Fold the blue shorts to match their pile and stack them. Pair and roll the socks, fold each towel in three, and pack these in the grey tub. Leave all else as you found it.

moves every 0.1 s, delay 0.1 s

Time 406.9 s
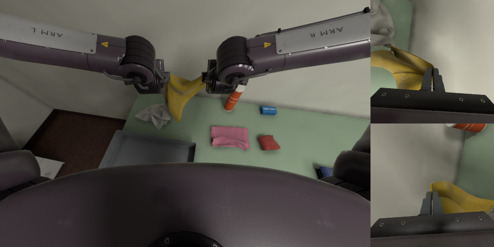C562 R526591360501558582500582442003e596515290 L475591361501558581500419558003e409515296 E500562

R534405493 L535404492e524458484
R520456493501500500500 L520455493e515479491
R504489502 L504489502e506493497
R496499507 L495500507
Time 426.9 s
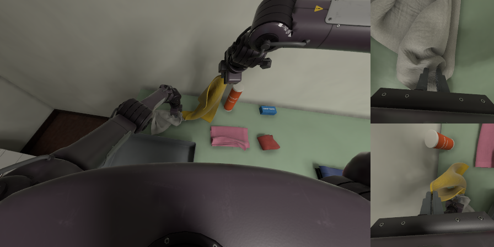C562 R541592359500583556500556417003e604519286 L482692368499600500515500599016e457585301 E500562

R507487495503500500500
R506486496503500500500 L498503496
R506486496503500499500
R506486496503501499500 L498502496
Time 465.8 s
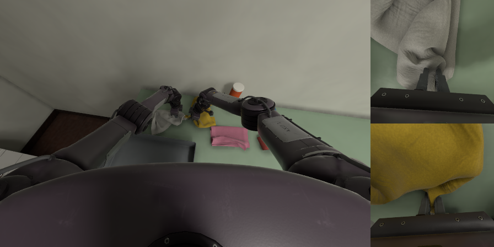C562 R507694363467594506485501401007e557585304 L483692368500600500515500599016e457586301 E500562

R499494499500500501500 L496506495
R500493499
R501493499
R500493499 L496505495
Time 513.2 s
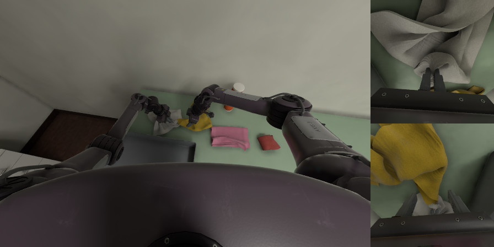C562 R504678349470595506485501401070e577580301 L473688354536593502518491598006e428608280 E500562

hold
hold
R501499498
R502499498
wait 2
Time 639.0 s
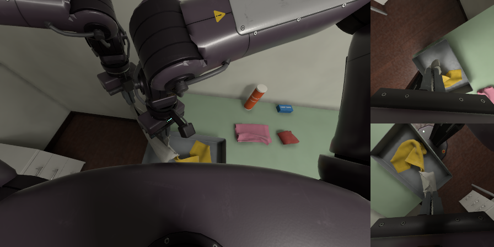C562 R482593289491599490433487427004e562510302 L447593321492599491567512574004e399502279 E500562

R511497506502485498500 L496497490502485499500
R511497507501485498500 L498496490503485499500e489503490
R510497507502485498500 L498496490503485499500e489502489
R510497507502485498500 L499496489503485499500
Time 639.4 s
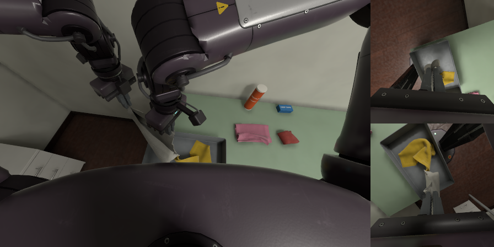C562 R486592293496600493450491414004e563507300 L445592316496600493549508587004e393504274 E500562

R510497509502485498500 L499496489503485499500
R509496510503485499500e502490493 L499496490503485499500
R509496511503485499500 L500496490503485499500
R509496512503485499500 L501495490503485500500
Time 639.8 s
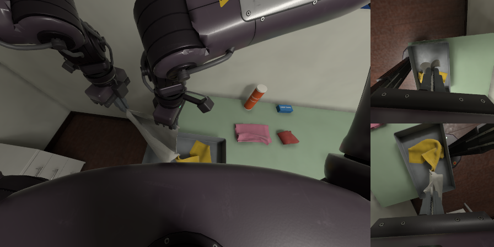C562 R490591298499600496471496404004e564503298 L445591312499600497529503596004e387507270 E500562

R507497510503489499500 L501496492503488500500
R505498506502492500500 L501497494502492500500
R504499502 L501498497500495500500
R503499500501499500500
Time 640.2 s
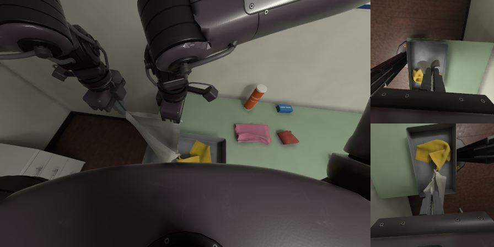C562 R492590301500600498484498401004e565502297 L445590310500600500517500599004e385508267 E500562

hold
L500499499
hold
hold
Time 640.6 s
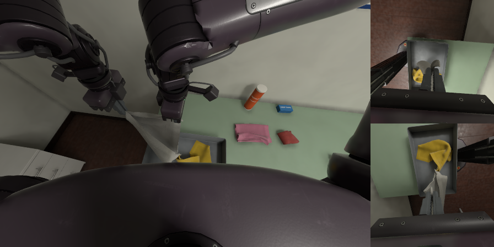C562 R492590302500600499484499401004e565502296 L445590310500600500517500599004e385508267 E500562

hold
hold
hold
hold
hold
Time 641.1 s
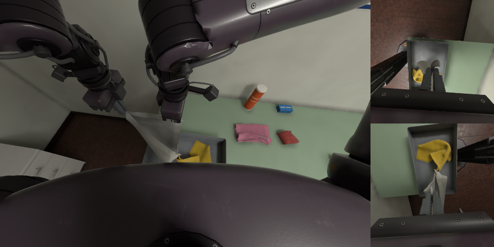C562 R492590302500600499484499401004e565502296 L445590310500600500517500599004e385508267 E500562

R501495498 L500495499
R501490497 L500490498
R501485496 L499484497
R500481495e499486487 L499481495
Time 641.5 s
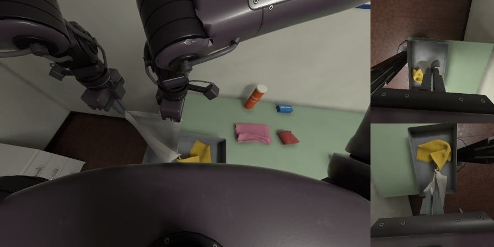C562 R492588301500600499484499401004e565500295 L445588309500600500517500599004e385508266 E500562

R500480495501500499500e498481482 L499480495e503492492
R501480495e499485485 L499480496500499501500
R501484496e500491491 L500484497
R501489498 L500489498
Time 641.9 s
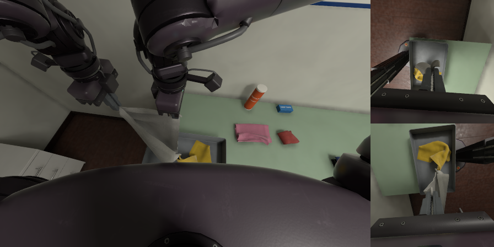C562 R491579300500600500484500401004e565493289 L444579308500600500516500599004e385505263 E500562

L500494499
R502498499500500500500
hold
L501498499
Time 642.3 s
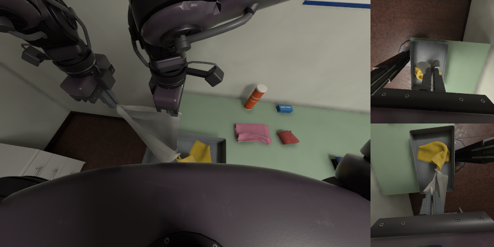C562 R491577300500600500484500401004e565493288 L444578307500600500516500599004e385505262 E500562

hold
hold
hold
hold
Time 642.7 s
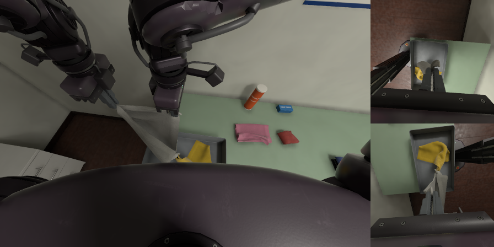C562 R491577300500600500484500401004e565493289 L444577307500600500516500599004e385504262 E500562

B499501500
B499503499
L500499499 B498504499
B497505499
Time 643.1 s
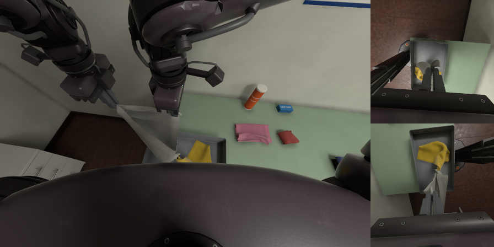C562 R491577300500600500484500401004e564493288 L444577307500600500516500599004e385504262 E500562

B497506499
B497507498
B497507498
B496507498
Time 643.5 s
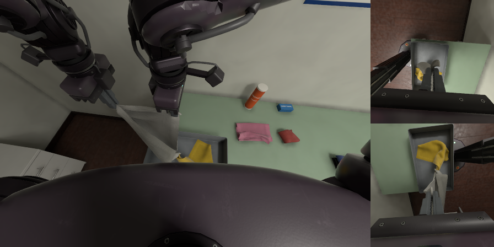C562 R491577300500600500484500401004e565493288 L444577307500600500516500599004e385505262 E500562

B496508498
B495509497
B495509497
B495509498
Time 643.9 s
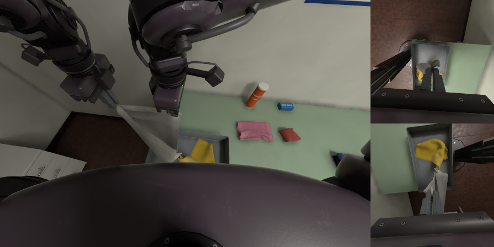C562 R491577300500600500484500401004e564493288 L444577307500600500516500599004e385505261 E500562

B495509498
B495509498
B496509498
B496509498
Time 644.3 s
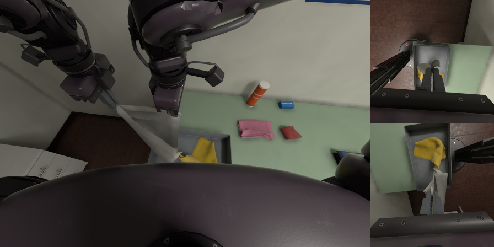C562 R491577300500600500484500401004e565493288 L444577307500600500516500599004e385504262 E500562

B496508497
B496507498
B497507498
B497506499
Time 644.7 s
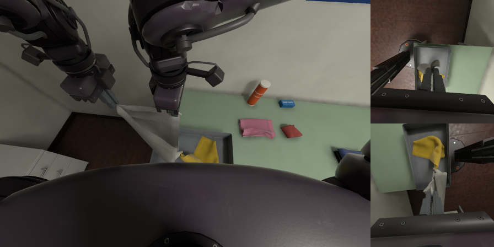C562 R491577300500600500484500401004e565493288 L444577307500600500516500599004e385504262 E500562

B497505499
B498504499
B499503499
hold
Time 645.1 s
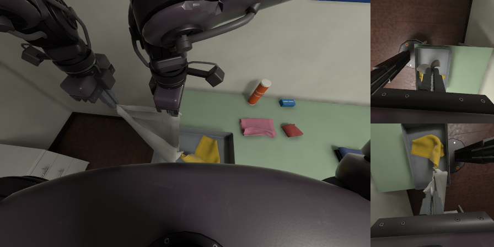C562 R491577300500600500484500401004e565493289 L444577307500600500516500599004e385504262 E500562

hold
hold
hold
hold
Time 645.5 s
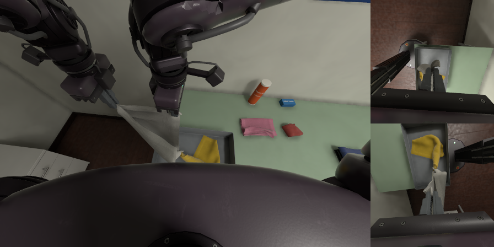C562 R491577300500600500484500401004e565493288 L444577307500600500516500599004e385504262 E500562

hold
L501499498500500500500
hold
hold
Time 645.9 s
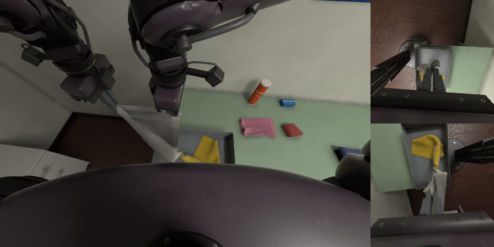C562 R491577300500600500484500401004e565493288 L444577307500600500516500599004e385505262 E500562

L501499500
hold
hold
hold
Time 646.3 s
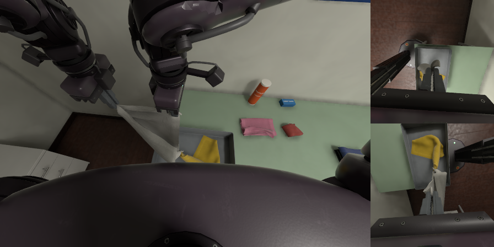C562 R491577300500600500484500401004e565493288 L444577307500600500516500599004e385505262 E500562

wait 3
L501499499
hold
hold
L501499499
hold
R501500498 L501500498
R502505496 L502504496
R504511493500499500500 L503510493500499500500
R506516491500498500500 L505516489500498500500
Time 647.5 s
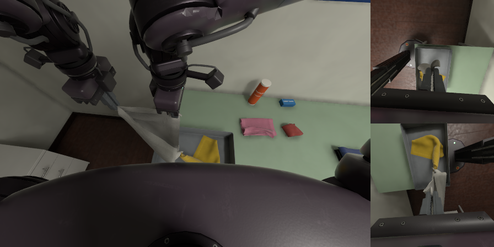C562 R491580299500600500484500401004e565494289 L445580306500600500516500599004e385506262 E500562

R508520490500498500500 L507519487500498500500
R510521491 L509520489500498500500
R512520493500499500500 L511520492
R515518495 L514519495
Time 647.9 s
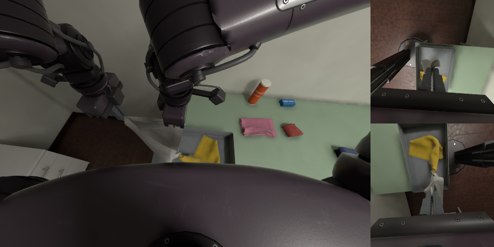C562 R495589296500600500486500401004e568498293 L448589302500600500514500599004e384508265 E500562

R517517496 L516518497e511495515
R520517497e514506502 L519516498
R522515498e516505500 L520515498
R519511499 L518512499
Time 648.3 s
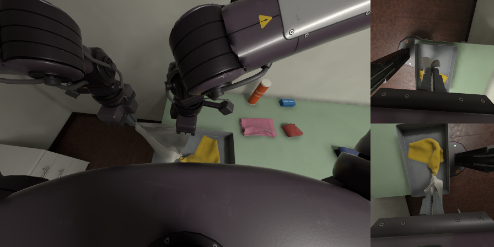C562 R503597295500600500486500401004e573501294 L455596301500600500514500599004e389506272 E500562

R514507500 L514508500
R508503499 L507503499
L502500499
hold
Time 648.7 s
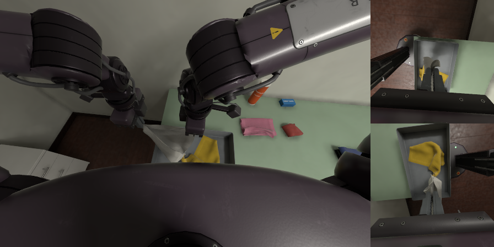C562 R506599295500600500486500401004e576502294 L459598301501600500514500599004e392506275 E500562

hold
R501499499
hold
hold
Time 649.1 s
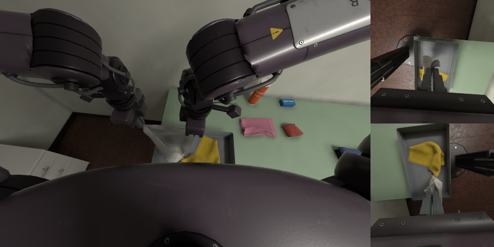C562 R506599295500600500486500401004e576502294 L459599301501600500514500599004e392506276 E500562

hold
hold
hold
hold
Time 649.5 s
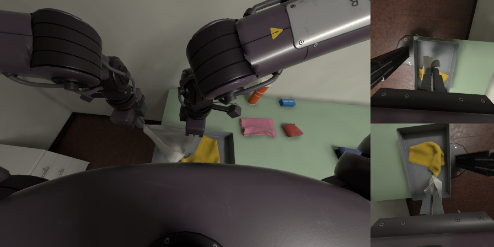C562 R506599295500600500486500401004e576502294 L459599301501600500514500599004e392506275 E500562

hold
hold
hold
hold
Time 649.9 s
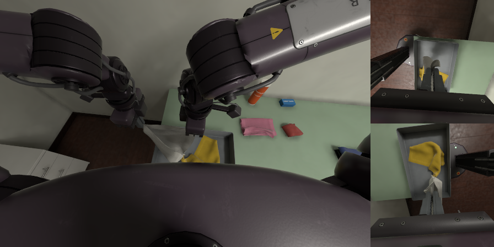C562 R506599295500600500486500401004e576502294 L459599301501600500514500599004e392506275 E500562

hold
hold
hold
hold
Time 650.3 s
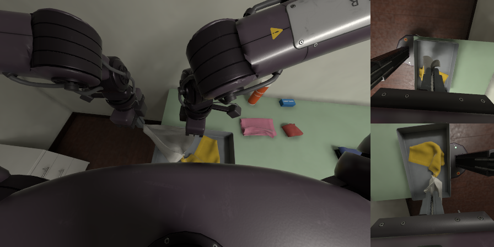C562 R506599295500600500486500401004e576502294 L459599301501600500514500599004e392506275 E500562

hold
hold
hold
hold
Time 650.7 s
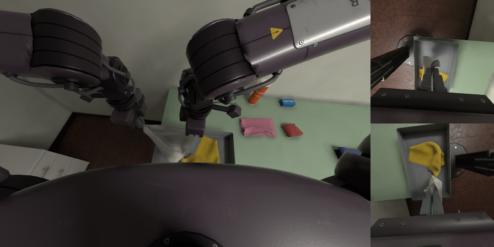C562 R506599295500600500486500401004e576502294 L459599301501600500514500599004e392506275 E500562

hold
R502502504 L501503505500499501500
R503506511500499500500 L501506511
R504510517 L502510517
R504512521 L503513522
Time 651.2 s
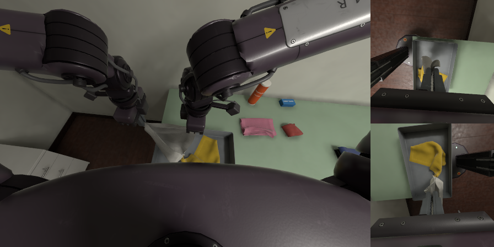C562 R507601300500600499487499401004e576504295 L459601306500600500513500599004e394506279 E500562

R505514522 L503515522
R505515520 L503515520
R505516518501499500500e498506505 L503517518501499501500e515503517
R505517517 L503518518
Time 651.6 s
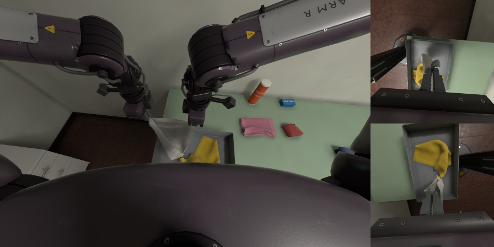C562 R508608308500600499488499401004e576507297 L461608314500600500513500599004e399508285 E500562

R506518517501500500500 L503518518
R506519517 L503519517500500501500
R506519518 L504520518e512515519
R506519519 L504520519e509520519
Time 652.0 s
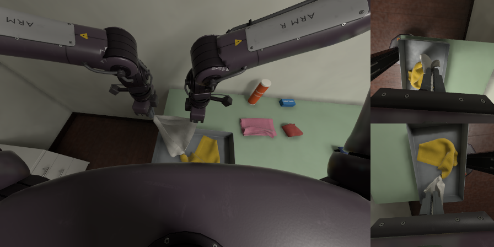C562 R510617316500600500488500401004e575512301 L463617323500600500513500599004e404513293 E500562

R506518519 L504518519
R506517519 L504517519
R506516519 L503517519
R506516519 L504517519
